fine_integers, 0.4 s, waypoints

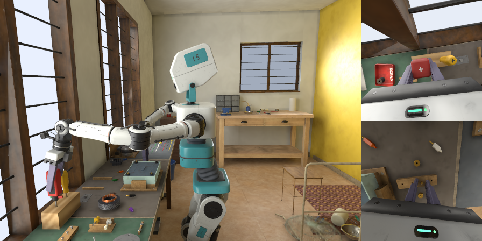R 402 -262 34, 0 0 -100, -24 -97 0, 25. L 639 457 165, 29 1 -96, 2 -100 -1, 42. Base. Camera 43 1364 576, 6 -99 -15, -100 -6 -2
40184,-26169,3429,-31183,3784,11,2461,63851,45729,16458,-30990,-279,-4645,4179,0,0,0

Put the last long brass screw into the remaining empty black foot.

40176,-26153,3609,-31174,3780,-15,0,63812,45715,16592,-30983,-279,-4657,3185,-8,-2,-1
